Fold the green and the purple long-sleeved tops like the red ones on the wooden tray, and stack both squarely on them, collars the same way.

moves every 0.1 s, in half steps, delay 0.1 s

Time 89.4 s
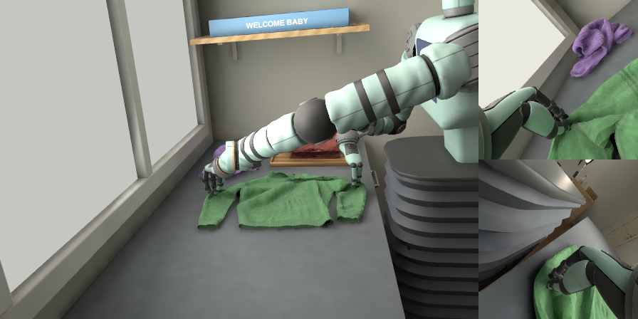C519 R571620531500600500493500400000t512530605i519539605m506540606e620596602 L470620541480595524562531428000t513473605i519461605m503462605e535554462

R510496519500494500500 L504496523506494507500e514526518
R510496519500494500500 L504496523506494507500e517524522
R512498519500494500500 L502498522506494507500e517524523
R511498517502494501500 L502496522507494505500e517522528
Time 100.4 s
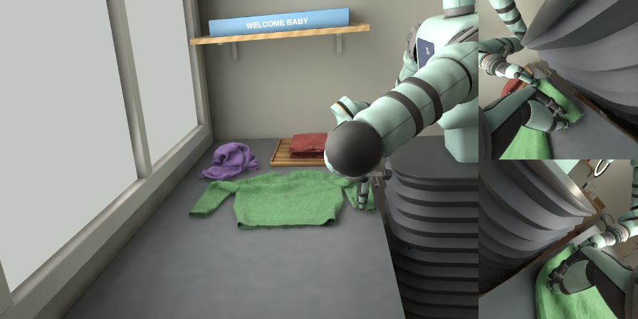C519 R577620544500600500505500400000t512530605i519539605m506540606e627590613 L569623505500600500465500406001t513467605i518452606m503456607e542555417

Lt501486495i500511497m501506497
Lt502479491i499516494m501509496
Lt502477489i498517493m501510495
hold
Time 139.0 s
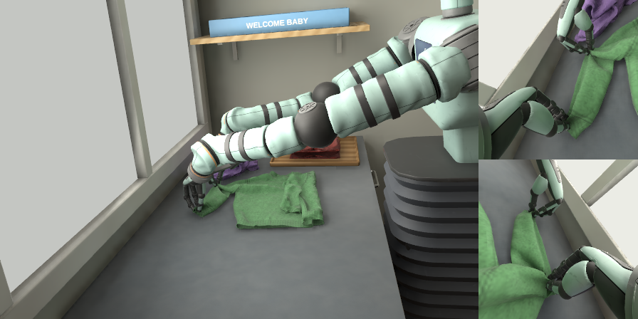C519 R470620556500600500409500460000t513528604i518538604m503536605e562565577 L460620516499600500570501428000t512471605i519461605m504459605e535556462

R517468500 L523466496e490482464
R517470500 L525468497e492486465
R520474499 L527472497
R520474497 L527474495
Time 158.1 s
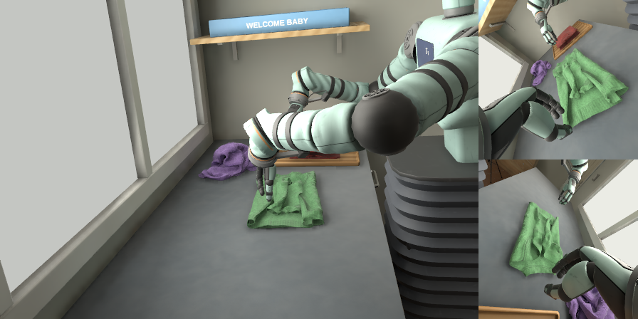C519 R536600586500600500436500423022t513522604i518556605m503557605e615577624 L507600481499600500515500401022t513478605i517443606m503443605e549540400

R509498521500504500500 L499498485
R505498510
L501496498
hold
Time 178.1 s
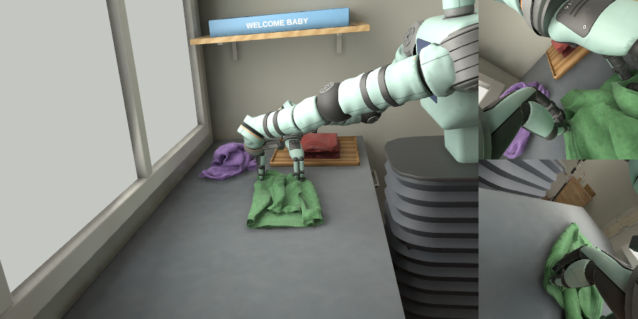C519 R535623562500600500495500400003t512539605i518557605m504551605e602586609 L506623569500600500499500400000t511473604i517461604m506460605e553553499

Rt502519492i499485496
Rt502519492
hold
hold
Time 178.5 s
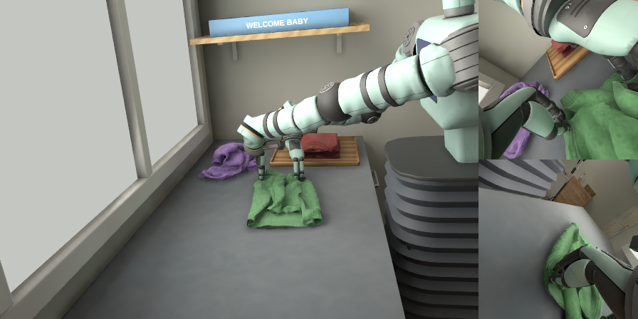C519 R535623562500600500495500400000t513541604i517553605m503551605e602586609 L506623569500600500499500400000t511473604i517461604m506460605e553553499

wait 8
R501500503
R501496503
R503490503502504501500
R506482502
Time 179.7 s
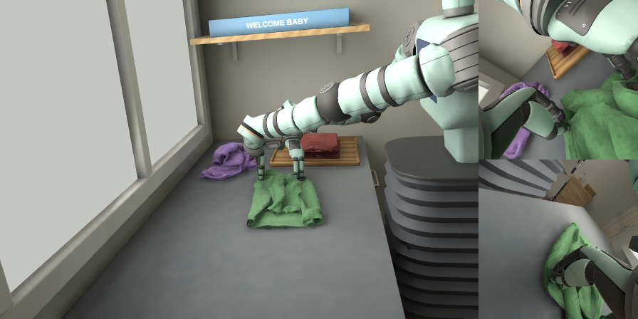C519 R535623562500600500494500400000t513541604i517553605m503551605e602586609 L506623569500600500499500400000t511473604i517461604m506460605e553553499

R506482502500504500500
R506486502500504500500
R507492503500504500500
R511496504500506500500
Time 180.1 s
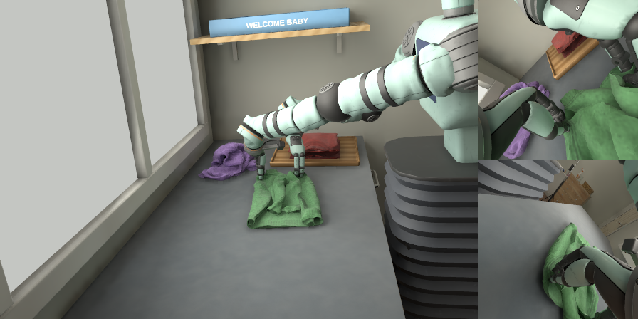C519 R536620563500600500491500400000t513541604i517553605m503550605e603585611 L506623569500600500499500400000t511473604i517461604m506460605e553553499

R513496505500506500500
R514496508500504500500
R516496508501504498500
R518496509501506498500
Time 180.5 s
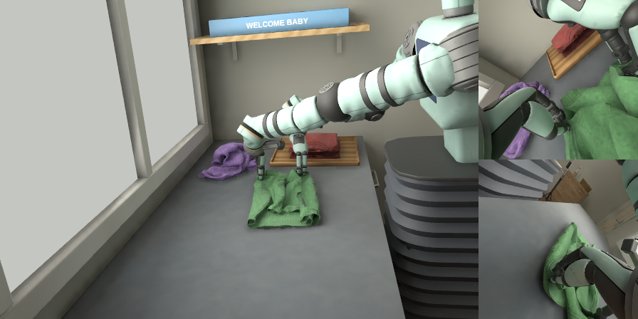C519 R539620565500600500487500401000t513541604i517553605m503550605e606585613 L506623569500600500499500400000t511473604i517461604m506460605e553553499

R515496506
R509498504500502500500
hold
R503498499
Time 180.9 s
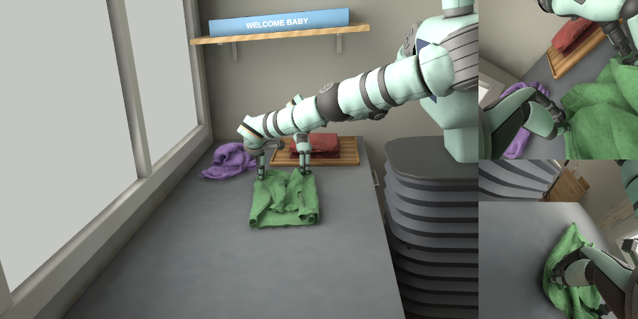C519 R541620567501600500484500401000t513541604i517553605m503550605e609585614 L506623569500600500499500400000t511473604i517461604m506460605e553553499

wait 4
R505494498502500501500 L501492496502500501500
R508490497 L497486497
R511488493503500499500 L495480496504500501500e478504473
R514486492504500500500 L497478492506500500500e465508452
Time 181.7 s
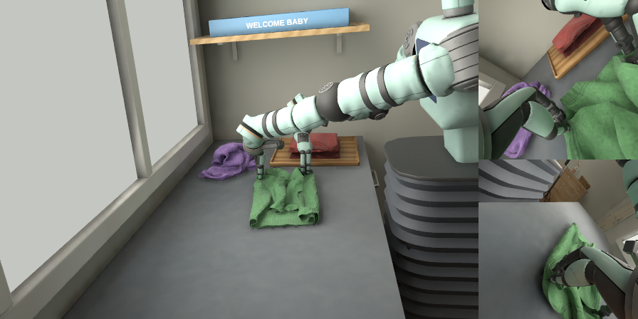C519 R542619566500600501485501401000t513541604i517553605m503550605e610585615 L505622569500600501499501400000t511473604i517461604m506460605e552553498

R512482492504500500500 L500480489e468504454
R509482493504500500500 L501478487504500500500e473498464
R507482492504500500500 L501478487504500500500
R505482491504500500500 L502476490504500500500
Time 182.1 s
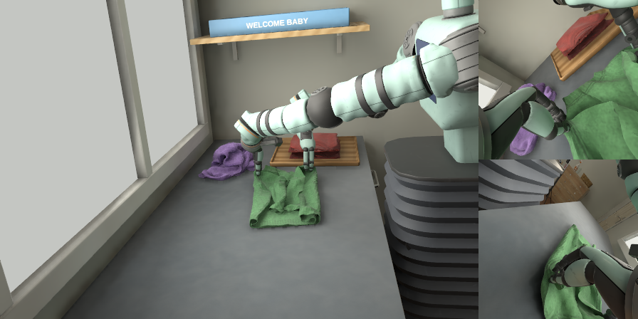C519 R544617565501600504484504401000t513541604i517553605m503550605e610584616 L504618568500600504499504400000t511473604i517461604m506460605e545554488

R504482491 L502476490504500500500
R502482488503500499500 L501476487504500500500
R502482488504500500500e486496497 L499478487504500500500
R502482488e486498497 L499478487504500500500
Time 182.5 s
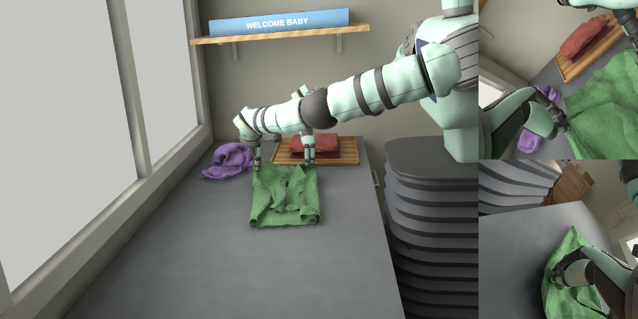C519 R545613564501600507484507401000t513541604i517553605m503550605e608582617 L504613566500600507499507400000t511473604i517461604m506460605e541552482

R502484490503500499500e488496498 L502482488
R501490492e490496498 L503488493
L502492494
R501496498
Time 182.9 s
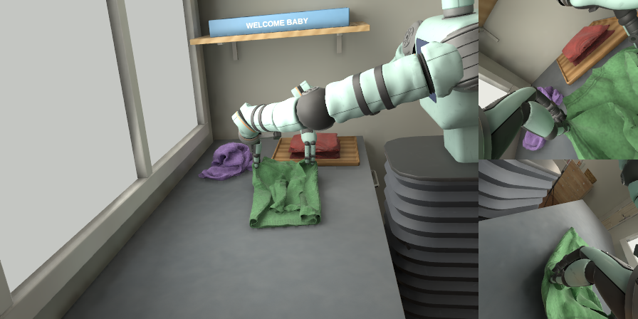C519 R545611562502600509484509402000t513541604i517553605m503550605e606581617 L503610565500600509499509400000t511473604i517461604m506460605e538551478

hold
hold
hold
R501494496 L503494497502500501500
R501492496 L502490494
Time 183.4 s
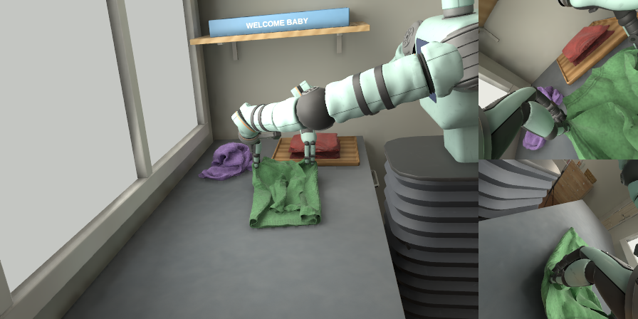C519 R545610562502600509484509402000t513541604i517553605m503550605e606581617 L503610565500600509499509400000t511473604i517461604m506460605e538551477

R502488494503500499500 L502486490502500501500
R502482490504500500500 L503482486503500499500
R501478487504500500500 L502478484504500500500
R501474485504500500500 L502474479506500500500
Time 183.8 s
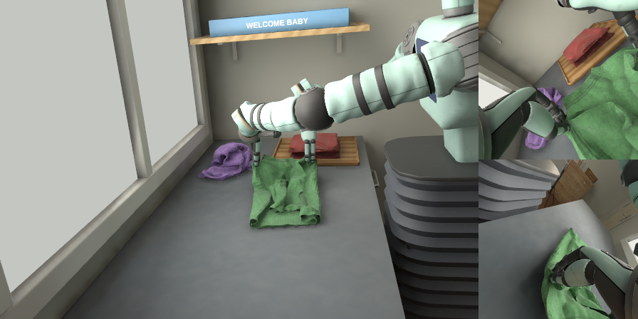C519 R545608561502599511484511402000t513541604i517553605m503550605e604580618 L503608563500599510499510401000t511473604i517461604m506460605e537551474

R501472481507500498500 L501470475506500500500
R500470477507500498500 L502468471509500499500
R499470474507500498500 L502470467509500499500
R498472471507500498500 L500472466509500499500
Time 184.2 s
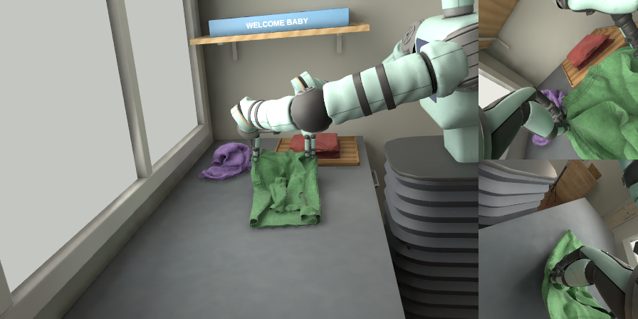C519 R545603557503599515485515402000t513541604i517553605m503550605e598576618 L503602559500599515499515401000t512473604i517461604m506460605e534549465

R499474468509500499500m501493497 L499476463509502499500
R498476465509500499500e460488482 L500478461508502501500
R497478463507500498500 L500478460508500501500
R499480459507500498500 L501480458509500499500e499498452
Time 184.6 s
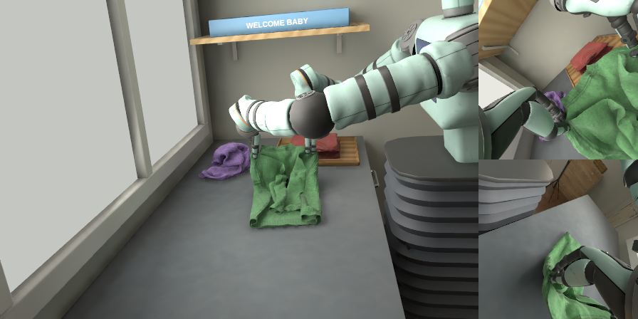C519 R544598551504598522485522404000t513541604i517553605m503550605e590572616 L503597551500598522499522402000t512473604i517461604m506460605e532549454

R497482456509500499500 L500482455509500499500
R497484456509500499500 L500482455507500498500
R497486456507500498500 L500486455507500498500
R497488456507500498500 L500490455509500499500
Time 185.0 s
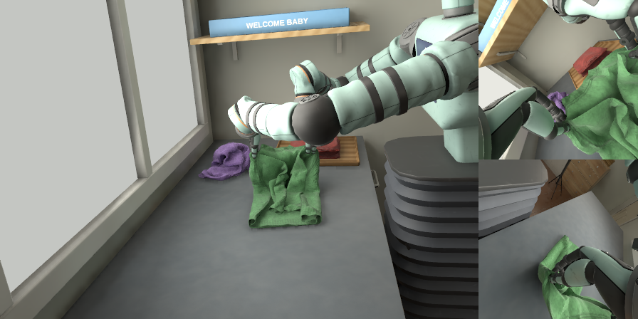C519 R543594542505596528485529405000t513541604i517552605m504550605e580568610 L502594542500596528499528404000t512473604i517461604m506460605e533549443

R497492456507500498500 L499494457509500499500
R497496458507500498500e468496460 L499498457509500499500
R496500460508500501500 L497502456508500501500
R498504461508500501500 L499504457508502501500
